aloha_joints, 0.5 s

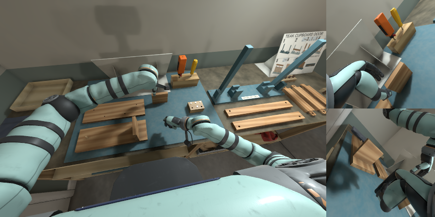R joints 7 41 -38 129 43 -53 20, 347 -82 56, 21 25 -95, 61 72 33, 0, tips 18 37 68, 14 40 105, 5 37 62. L joints 72 22 -64 90 66 -96 97, 519 -45 148, -1 -1 -100, -98 19 1, 33, tips 13 -16 104, 18 -62 105, 3 -62 105. Torso joints 299. Base. Head -10 52. Camera 104 -12 596, 55 -11 -83, -17 -98 1
[1.259, 0.384, -1.125, 1.565, 1.150, -1.676, 1.694, 0.42, 0.013, -0.016, 0.104, 0.018, -0.062, 0.105, 0.003, -0.062, 0.105, 0.130, 0.724, -0.656, 2.251, 0.751, -0.918, 0.347, 0.00, 0.018, 0.037, 0.068, 0.014, 0.040, 0.105, 0.005, 0.037, 0.062, 0.299, 0.000, 0.000, 0.000, -0.176, 0.908]

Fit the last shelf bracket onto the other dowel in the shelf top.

[1.276, 0.242, -1.145, 1.342, 1.080, -1.711, 1.849, 0.41, 0.013, -0.016, 0.104, 0.017, -0.062, 0.105, 0.003, -0.062, 0.105, 0.129, 0.724, -0.656, 2.252, 0.751, -0.917, 0.346, 0.00, 0.018, 0.037, 0.068, 0.014, 0.040, 0.104, 0.005, 0.037, 0.062, 0.299, 0.000, 0.000, 0.000, -0.173, 0.907]
